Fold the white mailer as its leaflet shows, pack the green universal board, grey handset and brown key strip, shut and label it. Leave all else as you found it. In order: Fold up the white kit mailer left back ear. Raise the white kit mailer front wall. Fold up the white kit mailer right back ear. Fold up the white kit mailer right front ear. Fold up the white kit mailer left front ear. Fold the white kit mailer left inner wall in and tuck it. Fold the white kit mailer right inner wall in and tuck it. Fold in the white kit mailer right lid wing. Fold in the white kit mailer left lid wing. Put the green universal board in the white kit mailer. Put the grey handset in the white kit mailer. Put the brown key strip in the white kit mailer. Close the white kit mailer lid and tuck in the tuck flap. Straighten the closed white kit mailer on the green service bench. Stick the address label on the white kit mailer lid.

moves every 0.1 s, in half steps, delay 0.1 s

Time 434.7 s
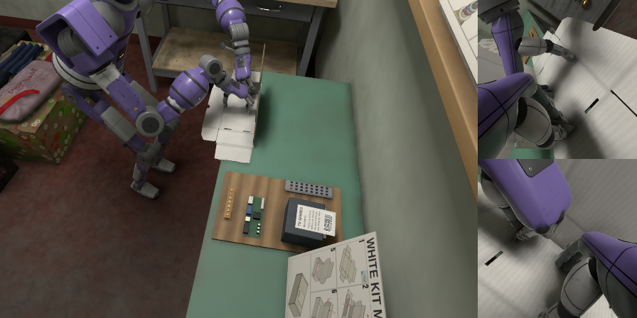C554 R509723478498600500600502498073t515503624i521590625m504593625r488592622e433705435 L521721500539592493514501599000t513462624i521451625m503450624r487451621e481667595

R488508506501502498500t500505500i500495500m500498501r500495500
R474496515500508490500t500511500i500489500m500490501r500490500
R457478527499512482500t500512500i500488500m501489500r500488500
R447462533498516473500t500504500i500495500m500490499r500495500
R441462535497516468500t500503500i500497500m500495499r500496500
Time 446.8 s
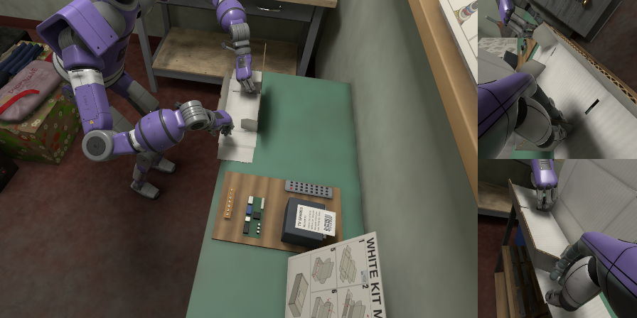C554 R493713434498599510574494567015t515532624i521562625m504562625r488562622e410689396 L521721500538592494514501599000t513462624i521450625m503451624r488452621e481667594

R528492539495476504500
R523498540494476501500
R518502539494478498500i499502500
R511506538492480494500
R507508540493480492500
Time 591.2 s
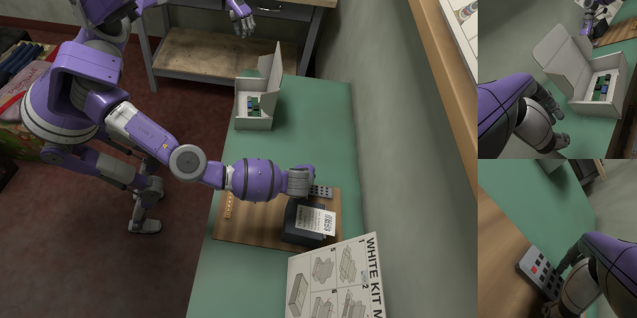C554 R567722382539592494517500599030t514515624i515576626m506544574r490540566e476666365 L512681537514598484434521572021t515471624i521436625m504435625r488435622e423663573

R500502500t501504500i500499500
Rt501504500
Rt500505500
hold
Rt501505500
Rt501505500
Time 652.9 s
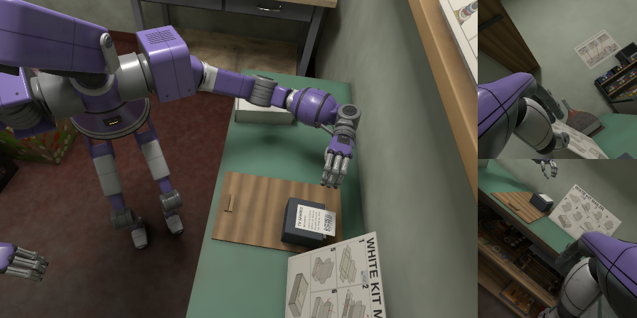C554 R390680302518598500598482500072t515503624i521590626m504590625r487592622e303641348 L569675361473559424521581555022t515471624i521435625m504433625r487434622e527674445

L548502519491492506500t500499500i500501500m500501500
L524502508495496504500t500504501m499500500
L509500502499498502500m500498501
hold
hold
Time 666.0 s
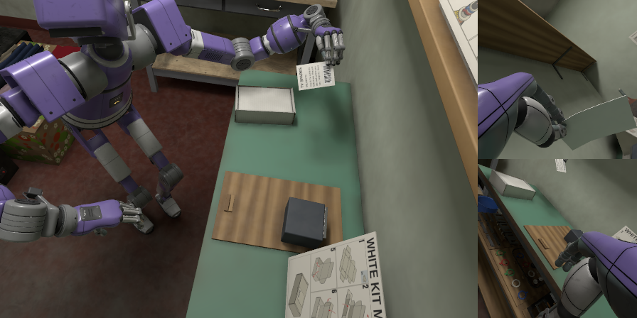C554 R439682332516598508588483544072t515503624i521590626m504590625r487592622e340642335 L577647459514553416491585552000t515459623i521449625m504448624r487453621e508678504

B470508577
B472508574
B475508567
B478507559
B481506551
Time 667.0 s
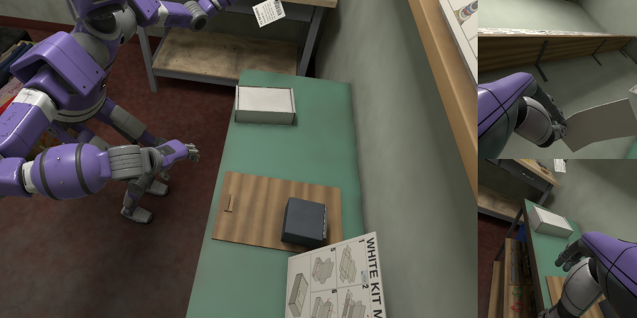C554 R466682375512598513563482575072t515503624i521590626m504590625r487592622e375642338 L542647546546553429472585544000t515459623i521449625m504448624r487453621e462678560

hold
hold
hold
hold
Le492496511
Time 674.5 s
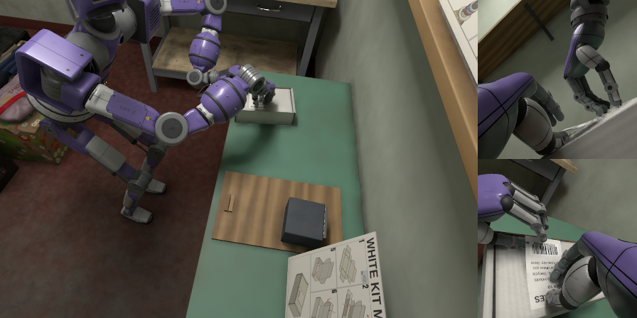C554 R530706466500600504562497579015t515532625i521562626m504563625r487563622e460673399 L524704486588546493454589504017t515469623i520437625m504438625r487438621e482657546

L500492500
Rt499501499 L497490500t500507501
L482492501t500504501
L462494504t500501501
Rt499499500 L451496505t499499501
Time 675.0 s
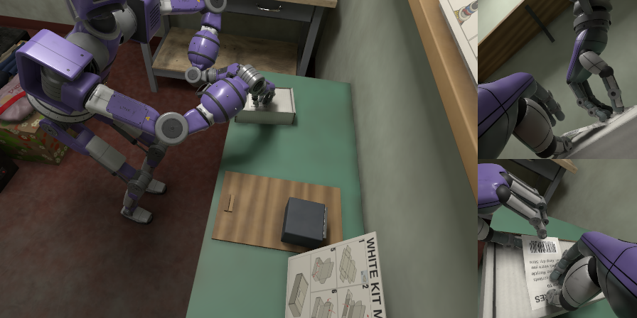C554 R530706466499600504562497579014t515533624i521562626m504562625r487563622e460673399 L521702486588546493454589504026t516478625i521437625m504438625r487437621e482656547

L451494508t500494500
L467490527t500492499
Rt499498501 L480482553t500493499
L494472578
R500514500 L500466593
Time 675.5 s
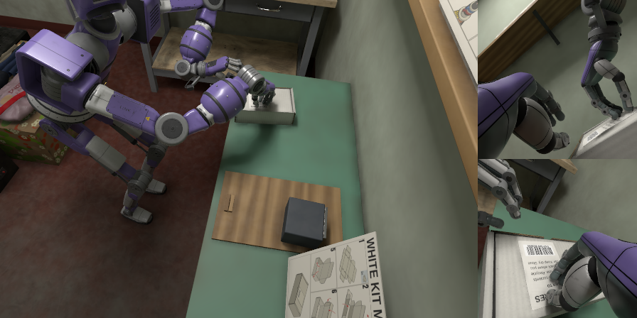C554 R530706466500600504562497579014t515533624i521562626m504562625r487563622e460673399 L512699494588547493453588504018t515470624i521437625m504438625r487437621e479655552

R499500502 L502466597
R498486509t499497501 L501468588
R499482527 L498474572
R497488543t501500500 L497482550
R498506539 L499492527
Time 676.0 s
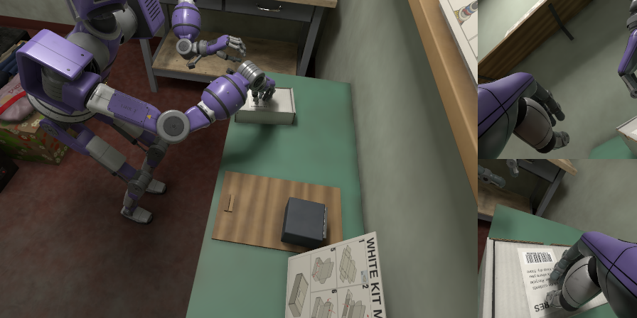C554 R530704470499600505562497579017t514530625i521562626m504562625r487563622e461672401 L512691515588547493453588504017t515469624i521437625m504438625r487437621e450646578

R500518523
R501524508
R502518504e500500500
R501500506e505486496
R500486513e510474497
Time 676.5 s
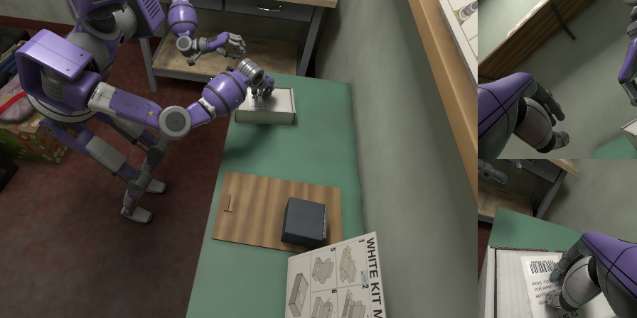C554 R530706474500600504562497579016t514530625i521562626m504562625r487563622e462672405 L511690517588547493454588504017t515469624i521437625m504438625r487437621e441649582

R500482530t501501500e513468510 L502500501
R500488543e513468522
R500504540e507480523
R500516523e505492514
R500522510e502498504
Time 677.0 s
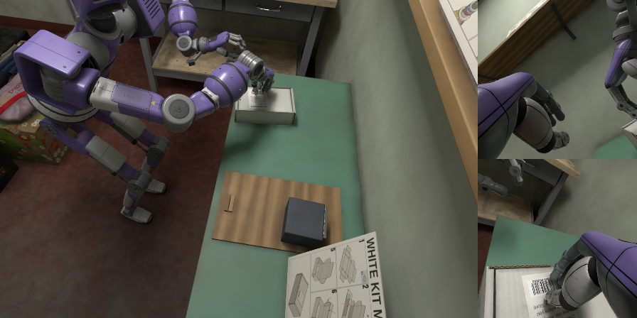C554 R530705482499600504562497579015t515532625i521562626m504563625r487563622e464665408 L512690517588547493454588504017t515469624i521437625m504438625r487437621e441649582

R500524503e500502500
hold
R500514500
hold
R500514500
R500510500t500497500i500503500m500502500r500503500 Lt500503500i500497500m500496500r500496500
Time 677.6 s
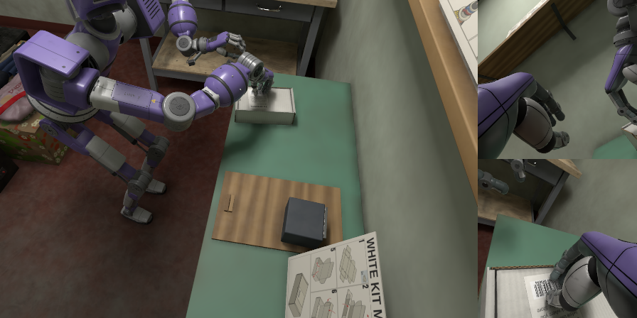C554 R530707483499600504562497579016t515531624i521562626m504562625r487563622e465664409 L512690517588547493454588504017t515469624i521437625m504438625r487437621e440649582

R500490500t500490500i500508500m500508500r500508500e502486494 Lt500509500i500491500m500491500r500490500
R498468496t500483500i500513500m500513500r500513500e506468485 Lt500514500i500486500m500486500r500488501
R487448478t500480500i500516500m500516500r500513500e503466460 Lt500517500i500483500m500483500r500487501
R471448455t500487500i500513500m500513500r500512500e496480436 Lr500488500
R458452433t500494500r500509500e485486414
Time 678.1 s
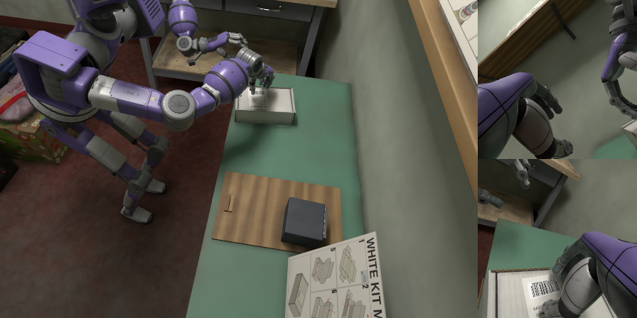C554 R528700480500600504562497579049t515514624i521577626m504578626r487577622e465660405 L512690517588547493453588504049t515485624i521421626m504421625r487423622e441649582

R451462422e477492407
R447464417e471500410
R446466419
R450468424
R455472431
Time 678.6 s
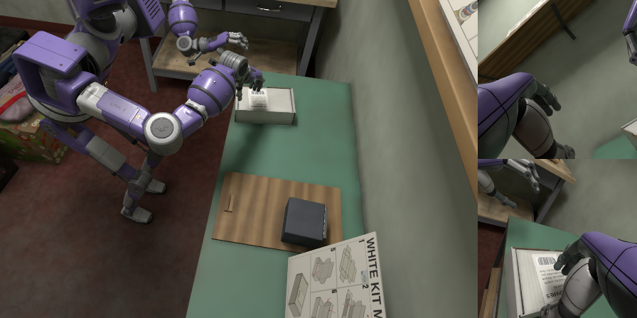C554 R515690461500600505562496578057t515510624i521582626m504583625r487584622e459658382 L512690517588547493453588504058t515490624i521417625m504417625r487417621e440649582

R464478442
R474484458
R486492479
hold
hold
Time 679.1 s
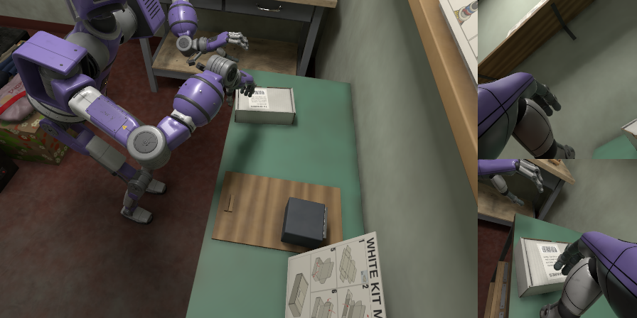C554 R508686450500600505562496579057t515510624i521582626m504583625r487584622e452657370 L512690517588547493454588504058t515490624i521417625m504417625r487417621e440649582

hold
hold
hold
L498500499
hold
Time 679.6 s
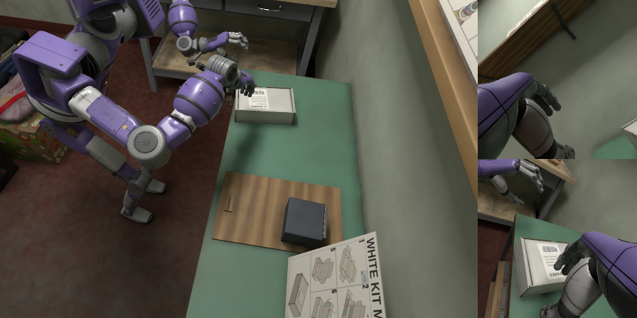C554 R508686450500600505562497579057t515510624i521582626m504583625r487584622e452657370 L512690517588547493453588504058t515490624i521417625m504417625r487417621e440649582

hold
hold
hold
hold
hold
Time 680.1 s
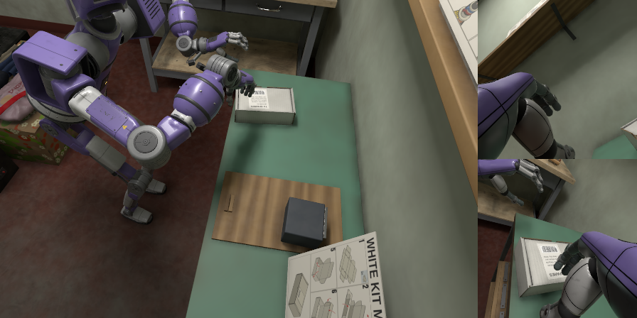C554 R508686450500600505562497579057t515510624i521582626m504583625r487584622e452657370 L511690517588547493453588504058t515490624i521417625m504417625r487417621e441649582

done
